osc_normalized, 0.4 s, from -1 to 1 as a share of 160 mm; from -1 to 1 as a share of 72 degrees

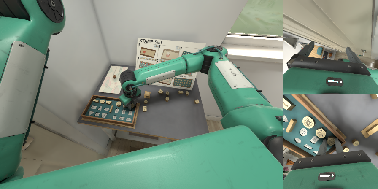R 454 -28 35, 0 0 -100, 53 -85 0, 28. L 238 295 767, -38 76 -52, 68 -15 -72, 110. Base. Head -12 52. Camera 128 -17 558, 60 -13 -79, -21 -98 0

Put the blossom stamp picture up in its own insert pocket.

[-0.001, 0.000, 0.000, 0.000, 0.000, 0.000, 0.22, 0.000, 0.000, 0.000, 0.000, 0.000, 0.000, -1.00, 0.000, 0.000, 0.000, 0.000, 0.000]
